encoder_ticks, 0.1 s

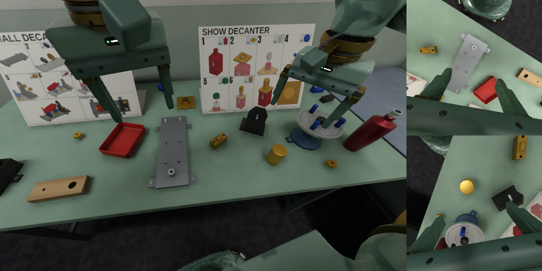R joints 128 75 -86 128 -119 135 -114, 395 -322 983, 0 0 -100, 87 50 0, 110. L joints 145 15 -97 99 161 -107 120, 431 14 1047, 0 0 -100, -9 100 0, 78. Torso joints 181. Base. Camera 213 -24 1207, 61 -19 -77, -31 -95 0
3510,2898,1071,3506,688,3586,753,110,3696,2222,944,3180,3883,831,3417,78,181,0,0,2048

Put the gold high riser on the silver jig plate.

3510,2896,1072,3506,689,3586,755,110,3696,2223,944,3180,3883,831,3416,78,181,14,-55,2087
